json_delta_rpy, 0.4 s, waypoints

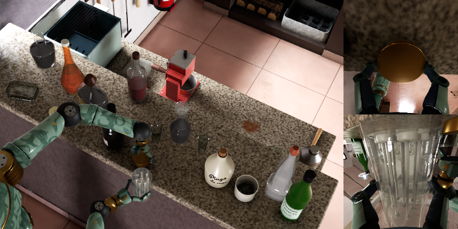R 459 198 109, 84 55 -5, -55 84 0, 59, tips 0 -32 96, 0 37 96. L 449 355 41, 0 1 -100, 85 -53 0, 64, tips 0 39 97, 0 -36 97. Camera 502 -579 1630, 3 58 -81, 100 -1 3

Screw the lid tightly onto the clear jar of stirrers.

{"right": {"position": {"x": -0.8, "y": 0.5, "z": 0.0}, "rotation": {"roll": -0.3, "pitch": -1.4, "yaw": 0.0}, "grip": 0.54, "thumb": {"thumb_x": 0.0, "thumb_y": 39.6, "thumb_z": -14.9}, "index": {"index_x": 0.0, "index_y": -59.1, "index_z": -40.0}}, "left": {"position": {"x": 4.4, "y": -13.0, "z": 85.5}, "rotation": {"roll": -0.1, "pitch": 0.1, "yaw": 22.6}, "grip": 0.59, "thumb": {"thumb_x": 0.0, "thumb_y": -47.4, "thumb_z": -17.9}, "index": {"index_x": 0.0, "index_y": 57.4, "index_z": -36.9}}}
